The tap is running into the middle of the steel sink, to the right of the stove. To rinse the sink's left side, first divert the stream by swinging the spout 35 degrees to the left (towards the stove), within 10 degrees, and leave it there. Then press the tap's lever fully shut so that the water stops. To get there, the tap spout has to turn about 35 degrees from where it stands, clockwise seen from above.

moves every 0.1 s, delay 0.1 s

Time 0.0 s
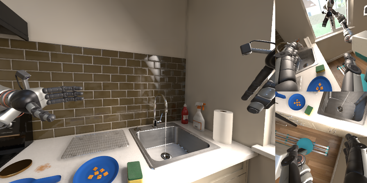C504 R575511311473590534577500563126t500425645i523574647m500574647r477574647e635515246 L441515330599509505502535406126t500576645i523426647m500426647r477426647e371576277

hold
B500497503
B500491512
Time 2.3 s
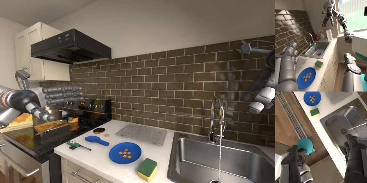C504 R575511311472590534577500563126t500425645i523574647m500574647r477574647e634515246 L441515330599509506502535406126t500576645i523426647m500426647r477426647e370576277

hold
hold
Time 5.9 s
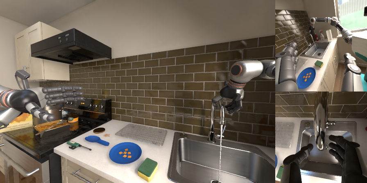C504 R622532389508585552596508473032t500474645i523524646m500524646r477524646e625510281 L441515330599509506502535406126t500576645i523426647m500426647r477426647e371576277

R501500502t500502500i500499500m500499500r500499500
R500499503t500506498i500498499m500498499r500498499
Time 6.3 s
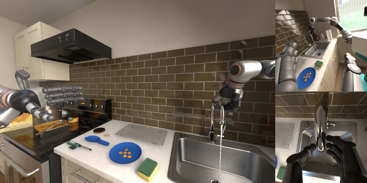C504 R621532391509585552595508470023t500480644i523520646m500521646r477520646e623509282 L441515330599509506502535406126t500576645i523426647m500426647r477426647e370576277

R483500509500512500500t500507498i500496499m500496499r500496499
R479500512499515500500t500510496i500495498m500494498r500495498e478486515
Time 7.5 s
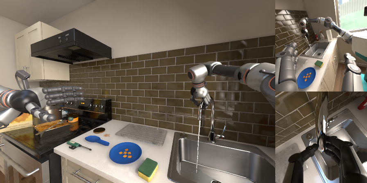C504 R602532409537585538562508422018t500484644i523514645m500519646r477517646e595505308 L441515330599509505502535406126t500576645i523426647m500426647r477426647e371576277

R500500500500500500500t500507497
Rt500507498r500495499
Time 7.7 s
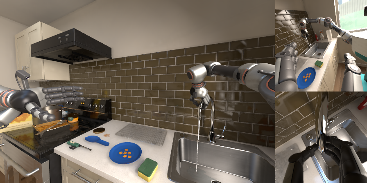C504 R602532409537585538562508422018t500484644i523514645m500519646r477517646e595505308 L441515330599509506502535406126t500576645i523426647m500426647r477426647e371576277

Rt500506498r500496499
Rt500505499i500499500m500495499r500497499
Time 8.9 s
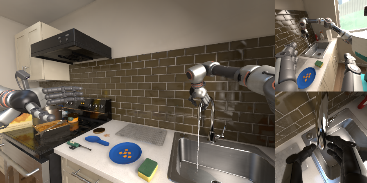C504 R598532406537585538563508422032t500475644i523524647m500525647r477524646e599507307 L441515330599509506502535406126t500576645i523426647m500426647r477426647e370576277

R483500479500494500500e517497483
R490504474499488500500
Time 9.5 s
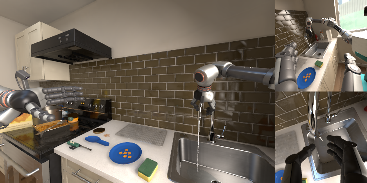C504 R601540391523584549585507447033t500475644i523524647m500525647r477524646e620512292 L441515330599509506502535406126t500576645i523426647m500426647r477426647e371576277

R534527486500482499500
R538530489501482498500
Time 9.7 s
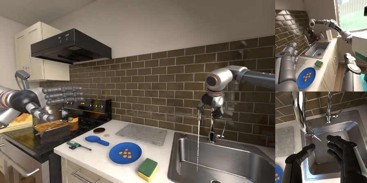C504 R609546388517583552591506460033t500474644i523524647m500525647r477524646e631521287 L441515330599509506502535406126t500576645i523426647m500426647r477426647e371576277

R540532494501483498500
R540533499501484498500
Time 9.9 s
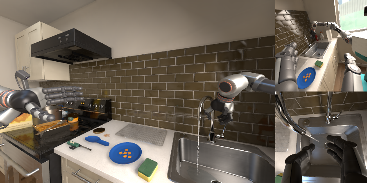C504 R615551387513583555595506469033t500474644i523524647m500525647r477524646e639533284 L441515330599509506502535406126t500576645i523426647m500426647r477426647e370576277

R539533506502484498500
R538533511503484497500
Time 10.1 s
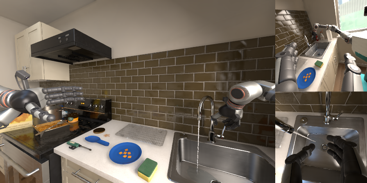C504 R624558388507582557598505482033t500474644i523524647m500525647r477524646e644545283 L441515330599509506502535406126t500576645i523426647m500426647r477426647e370576277

R536533517504485496500
R533532523504486497500
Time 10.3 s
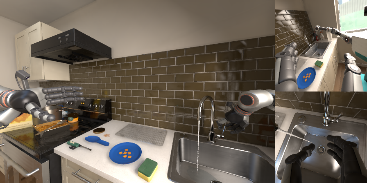C504 R634568393500579561600503497033t500474644i523524647m500525647r477524646e647557284 L441515330599509506502535406126t500576645i523426647m500426647r477426647e370576277

R528531530503489497500
R522528534502493498500
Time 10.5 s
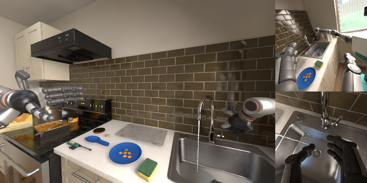C504 R639575400496578562600501505033t500474644i523524647m500525647r477524646e646559285 L441515330599509506502535406126t500576645i523426647m500426647r477426647e370576277

R514519529
R507512522501500499500 L499500500
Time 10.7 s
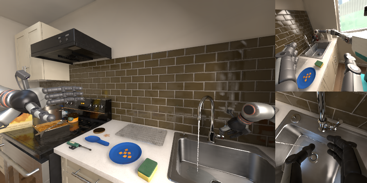C504 R642579406496578562600500506033t500474644i523524647m500525647r477524646e645554288 L441515330599509506502535406126t500576645i523426647m500426647r477426647e371576277

R503505513
hold
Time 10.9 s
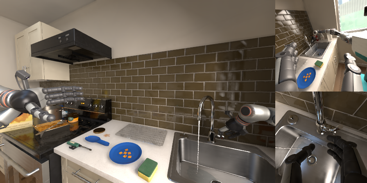C504 R643580408496578562600500506033t500474644i523524647m500525647r477524646e643551290 L441515330599509506502535406126t500576645i523426647m500426647r477426647e371576277

R500498501501500500500
hold
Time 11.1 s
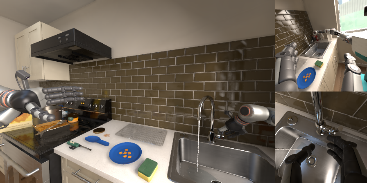C504 R643579408496578563600500506033t500474644i523524647m500525647r477524646e643551290 L441515330599509506502535406126t500576645i523426647m500426647r477426647e371576277

hold
hold
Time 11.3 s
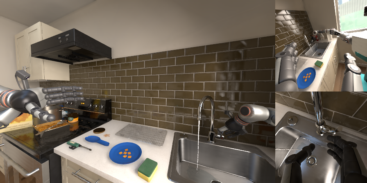C504 R643579408496578563600500506033t500474644i523524647m500525647r477524646e643551290 L441515330599509506502535406126t500576645i523426647m500426647r477426647e371576277

hold
R502499506
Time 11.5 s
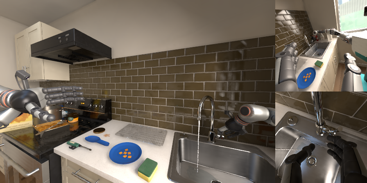C504 R643579408496578563600500506033t500474644i523524647m500525647r477524646e643551290 L441515330599509506502535406126t500576645i523426647m500426647r477426647e371576277

R505498512
R507497515
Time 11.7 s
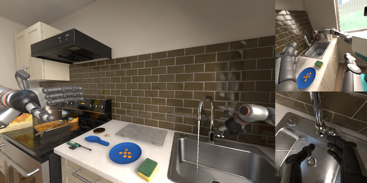C504 R644579411496578562600500506033t500474644i523523646m500525647r477524646e641549292 L441515330599509506502535406126t500576645i523426647m500426647r477426647e371576277

R508496516
R507496516i500502500
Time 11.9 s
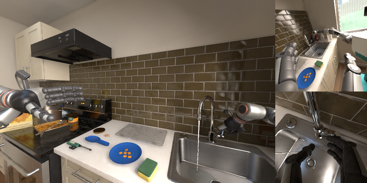C504 R645578414496578563600500506033t500474644i523522646m500525647r477524646e639547296 L441515330599509506502535406126t500576645i523426647m500426647r477426647e371576277

R506498515
R504499512i500504501
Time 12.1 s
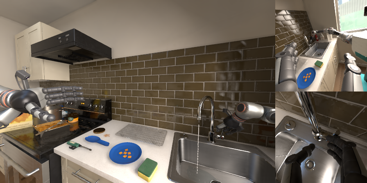C504 R647577417496578563600500506033t500474644i523521646m500525647r477524646e637545299 L441515330599509506502535406126t500576645i523426647m500426647r477426647e371576277

R503499508i500505501
hold
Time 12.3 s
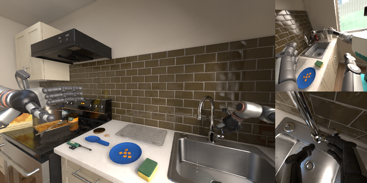C504 R647577418496578563600500506033t500474644i523520645m500525647r477524646e636545301 L441515330599509506502535406126t500576645i523426647m500426647r477426647e371576277

Ri500508502
Ri500509502
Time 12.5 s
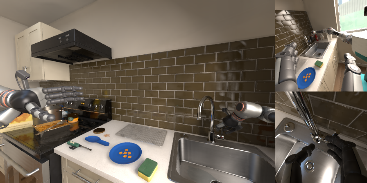C504 R647577418496578563600500506033t500474644i523519645m500525647r477524646e636545301 L441515330599509506502535406126t500576645i523426647m500426647r477426647e371576277

Ri500510502
R500500502t500497500i500515502m500503499r500503500
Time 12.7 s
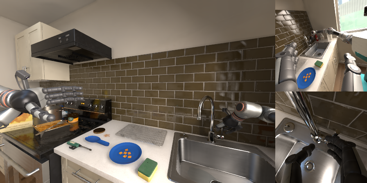C504 R647577418496578563600500506033t500474644i523520645m500525647r477524646e636545301 L441515330599509506502535406126t500576645i523426647m500426647r477426647e371576277

R498498495t500491500i500522502m500508500r500509500
R496496484t500486500i500530501m500514500r500514500
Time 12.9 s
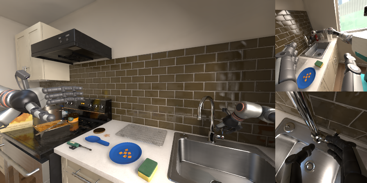C504 R646577416496578563600500506041t500470645i523531647m500529647r477529647e637545298 L441515330599509506502535406126t500576645i523426647m500426647r477426647e371576277

R493494470499502500500t500482500i500534498m500517500r500518500
R490491460498505500500t500481500i500522498m500519500r500519500
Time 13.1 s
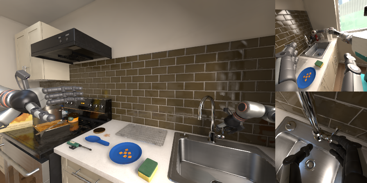C504 R645576410497578563600500504055t500463645i523546647m500536647r477536647e641547292 L441515330599509505502535406126t500576645i523426647m500426647r477426647e371576277

R489488458498506501500t500480500i500512499m500519500r500520500e519525473
R488488459497507501500t500479500i500507501m500520500r500519500e515544485
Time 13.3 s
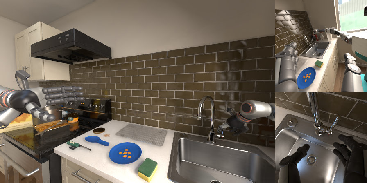C504 R643573401500578563600500500077t500453645i523557646m500547647r477548647e645552286 L441515330599509506502535406126t500576645i523426647m500426647r477426647e371576277

R488487460497507500500t500479500i500510501m500518500r500518500
R490484460497508500500t500482501i500514501m500517500r500517500e500553510 Le501500500
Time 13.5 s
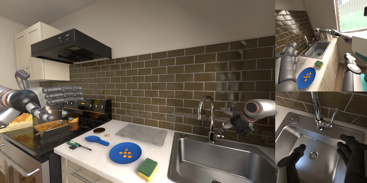C504 R640568391504579561600501493106t500438645i523564647m500562647r477562647e647567286 L441515330599509506502535406126t500576645i523426647m500426647r477426647e370576277

R491482460497509500500t500486501i500509501m500515500r500515500e496533508
R492482460497509499500i500507500e498515503
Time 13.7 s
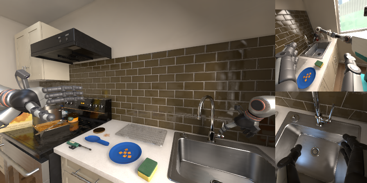C504 R638566384507579560599501488121t500431646i523571647m500569647r477570647e646575288 L441515330599509505502535406126t500576645i523426647m500426647r477426647e371575277

R493484468497507499500t500493499i500503500e500504499
R496489479498504500500t500496499m500501500r500501500e501497498
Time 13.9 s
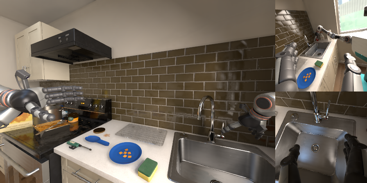C504 R637562377511580559598500482126t500427646i523573647m500574647r477574647e646578289 L441515330599509505502535406126t500576645i523426647m500426647r477426647e371576277

R499495490498502500500
hold
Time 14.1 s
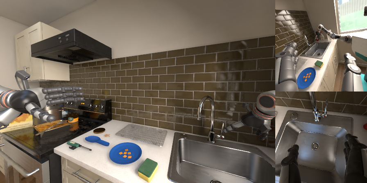C504 R637561374511581558598500481126t500425645i523574647m500574647r477574647e646577288 L441515330599509506502535406126t500576645i523426647m500426647r477426647e370576277

hold
hold
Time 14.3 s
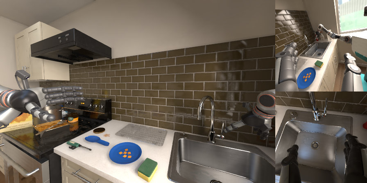C504 R637561374512581558598500481126t500424645i523574647m500574647r477574647e646576288 L441515330599509506502535406126t500576645i523426647m500426647r477426647e371576277

hold
hold
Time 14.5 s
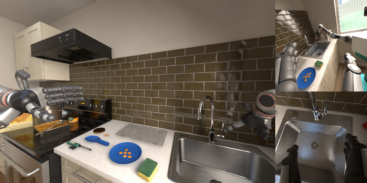C504 R637561374512581558598500481126t500424645i523574647m500574647r477574647e646576288 L441515330599509506502535406126t500576645i523426647m500426647r477426647e371576277

hold
hold
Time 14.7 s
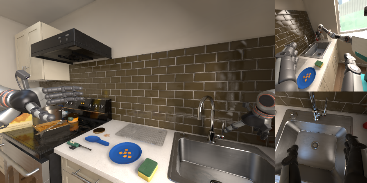C504 R637561374512581558598500481126t500424645i523574647m500574647r477574647e646576288 L441515330599509506502535406126t500576645i523426647m500426647r477426647e371576277

hold
hold
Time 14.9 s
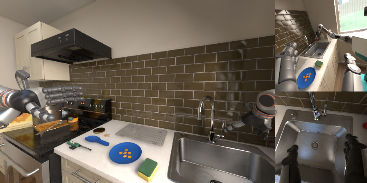C504 R637561374512581558598500481126t500424645i523574647m500574647r477574647e646576288 L441515330599509506502535406126t500576645i523426647m500426647r477426647e371576277

hold
hold
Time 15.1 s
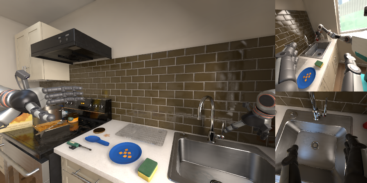C504 R637561374512581558598500481126t500424645i523574647m500574647r477574647e646576288 L441515330599509506502535406126t500576645i523426647m500426647r477426647e371576277

hold
hold
